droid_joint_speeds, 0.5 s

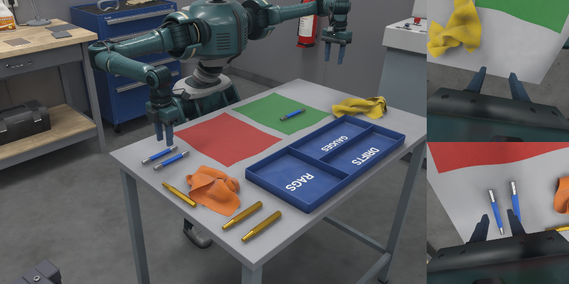R joints 108 97 -109 105 -92 89 -84, 337 -513 60, 1 0 -100, 100 4 1, 40. L joints 104 62 -90 110 -80 98 -41, 421 282 165, 1 -1 -100, -100 0 -1, 50. Torso joints 359. Base. Camera 1262 -1114 665, -66 57 -49, 66 75 -2

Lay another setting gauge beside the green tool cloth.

[0.08, 0.00, -0.30, -0.10, -0.05, -0.22, -0.08, 0.63, 0.00, 0.00, 0.00, 0.00, 0.00, 0.00, 0.00, 0.54, 0.000, 0.000, 0.000, 0.000]
